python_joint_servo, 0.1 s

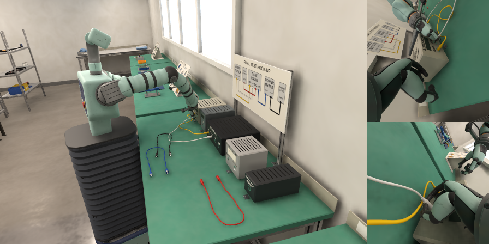R joints 104 24 -140 68 32 19 60, 585 -49 886, 20 -5 -98, 26 97 0, 2, tips 14 28 90, 16 48 92, 5 38 53. L joints 63 26 -23 48 100 -79 -63, 669 140 962, 40 -6 -91, -4 100 -8, 15, tips 14 -20 91, 14 -59 92, 5 -36 62. Torso joints 295. Base. Camera -135 -1375 1553, 40 82 -42, 88 -46 -7
right.servo_j([1.817, 0.414, -2.442, 1.195, 0.563, 0.332, 1.054])
right.gripper.move(0.002)
right.move_thumb(0.014, 0.028, 0.090)
right.move_index(0.016, 0.048, 0.092)
right.move_middle(0.005, 0.038, 0.053)
left.servo_j([1.098, 0.455, -0.408, 0.832, 1.742, -1.371, -1.094])
left.gripper.move(0.015)
left.move_thumb(0.014, -0.020, 0.091)
left.move_index(0.014, -0.059, 0.092)
left.move_middle(0.005, -0.036, 0.062)
torso.move(0.295)
base.move(0.000, 0.000, 0.000)

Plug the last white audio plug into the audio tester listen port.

right.servo_j([1.816, 0.409, -2.448, 1.181, 0.560, 0.343, 1.057])
right.gripper.move(0.000)
right.move_thumb(0.015, 0.034, 0.088)
right.move_index(0.016, 0.042, 0.089)
left.servo_j([1.099, 0.454, -0.408, 0.829, 1.742, -1.371, -1.095])
left.move_thumb(0.014, -0.020, 0.090)
left.move_middle(0.005, -0.036, 0.063)
